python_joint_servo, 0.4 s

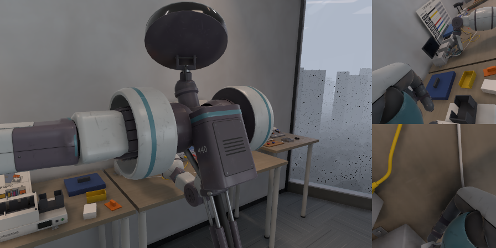R joints 53 2 -3 81 33 -81 164, 901 -96 845, 82 52 -25, -37 15 -92, 0, tips 20 46 153, 26 70 156, 9 55 79. L joints 91 93 -70 107 -57 52 129, 595 492 1086, 14 -10 -98, -60 78 -17, 9, tips 24 -38 133, 26 -80 135, 9 -54 93. Torso joints 482. Base. Camera -512 435 1425, 81 -56 -18, -57 -82 0
right.servo_j([0.918, 0.039, -0.053, 1.408, 0.576, -1.411, 2.869])
right.gripper.move(0.000)
right.move_thumb(0.020, 0.046, 0.153)
right.move_index(0.026, 0.070, 0.156)
right.move_middle(0.009, 0.055, 0.079)
left.servo_j([1.591, 1.620, -1.215, 1.862, -1.001, 0.911, 2.260])
left.gripper.move(0.009)
left.move_thumb(0.024, -0.038, 0.133)
left.move_index(0.026, -0.080, 0.135)
left.move_middle(0.009, -0.054, 0.093)
torso.move(0.482)
base.move(0.000, 0.000, 0.000)

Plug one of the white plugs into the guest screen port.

right.servo_j([0.923, 0.038, -0.053, 1.400, 0.575, -1.408, 2.869])
right.move_thumb(0.024, 0.073, 0.142)
right.move_index(0.029, 0.041, 0.144)
left.move_thumb(0.024, -0.037, 0.133)
